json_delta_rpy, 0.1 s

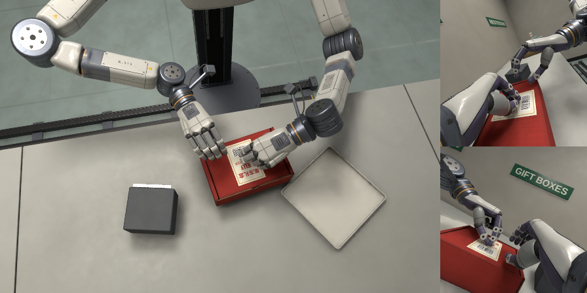R 578 -93 116, 65 35 -68, 68 12 72, 28, tips 15 25 124, 21 68 125, 4 68 126, -12 68 121, -28 71 110. L 601 -28 90, -5 -52 -86, -41 79 -46, 0, tips 15 -43 123, 23 -51 125, 6 -49 124, -11 -43 56, -22 -42 51. Base. Camera 873 -140 883, -36 6 -93, 18 98 -1

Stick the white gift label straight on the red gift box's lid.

{"right": {"position": {"x": 5.7, "y": -1.8, "z": 0.1}, "rotation": {"roll": 0.8, "pitch": 1.3, "yaw": 0.6}}, "left": {"position": {"x": -10.2, "y": -1.7, "z": -4.1}}}
